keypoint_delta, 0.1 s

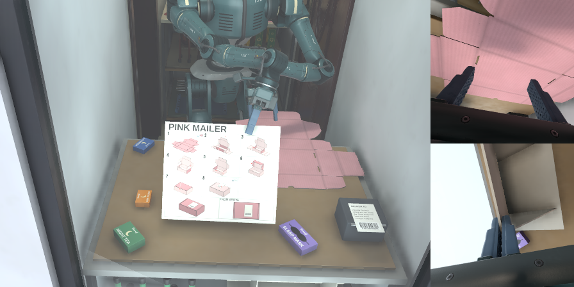R 126 680 1055, -30 82 -49, 3 52 85, 3. L 216 851 1397, 16 90 -40, 98 -9 18, 80. Base. Camera 1769, 2 57 82, 100 -4 0

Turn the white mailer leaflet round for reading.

R492497506507500498504496491 L500500501
